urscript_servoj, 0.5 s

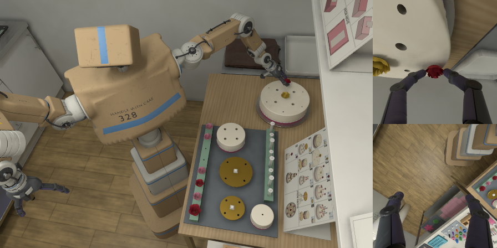R joints -7 146 15 102 -75 54 32, 306 -432 486, 0 0 -100, 0 100 0, 126, tips 0 -74 146, 0 74 147. L joints 63 102 -144 76 16 -12 53, 83 825 113, 31 56 -77, -89 45 -2, 34, tips 0 25 146, 0 -26 146. Torso joints 576. Base. Camera 863 -104 1322, -55 20 -81, 48 87 -11
servoj([-0.1274, 2.5550, 0.2672, 1.7766, -1.3054, 0.9465, 0.5558]) # right
rq_move(0) # right
set_thumb([0.000, -0.074, 0.146]) # right
set_index([0.000, 0.074, 0.147]) # right
servoj([1.1013, 1.7729, -2.5194, 1.3236, 0.2841, -0.2049, 0.9203]) # left
rq_move(185) # left
set_thumb([0.000, 0.025, 0.146]) # left
set_index([0.000, -0.026, 0.146]) # left
set_torso([0.576])
set_base([0.000, 0.000, 0.0000])

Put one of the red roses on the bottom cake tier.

servoj([-0.1279, 2.5528, 0.2679, 1.7790, -1.3042, 0.9439, 0.5584]) # right
servoj([1.0798, 1.7654, -2.5093, 1.3203, 0.2881, -0.2046, 0.9302]) # left
rq_move(151) # left
set_thumb([0.000, 0.036, 0.146]) # left
set_index([0.000, -0.037, 0.146]) # left
set_torso([0.577])
set_base([0.000, 0.000, -0.0004])
